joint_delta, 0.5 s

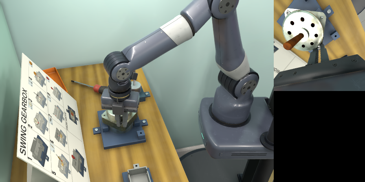R joints -24 29 81 0 70 123, 478 184 84, 0 -1 -100, -99 16 0, 10. Torso joints 419. Base. Camera 417 885 791, 1 -77 -63, -100 0 -1

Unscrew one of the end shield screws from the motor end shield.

R501493509502497014515 B500500500
